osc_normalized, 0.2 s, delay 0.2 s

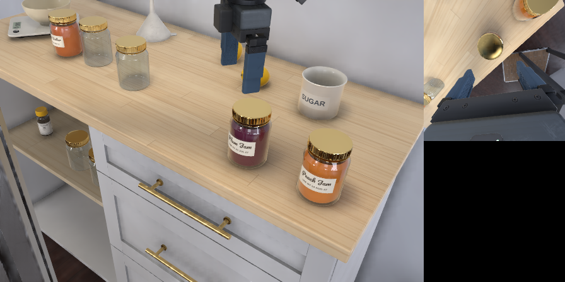R 438 -572 203, 1 0 -100, -100 -3 -1, 94. Camera -153 -339 524, 76 -24 -60, -28 -96 3

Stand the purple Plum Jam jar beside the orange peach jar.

[0.001, 0.001, 0.000, 0.000, 0.000, 0.000, -1.00]
